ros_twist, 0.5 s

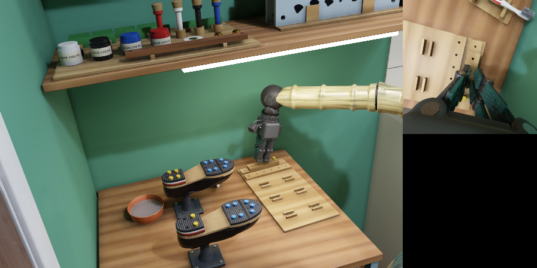R 890 -15 57, 0 20 -98, 100 -3 0, 11. Base. Camera -200 464 792, 86 -20 -46, -28 -96 -10

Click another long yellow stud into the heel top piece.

twist: {linear: {x: -0.007, y: 0.002, z: 0.043}, angular: {x: 0.00, y: 0.00, z: 0.00}}
gripper: {position: 0.000}
cmd_vel: {linear: {x: 0.000, y: 0.000}, angular: {z: 0.000}}
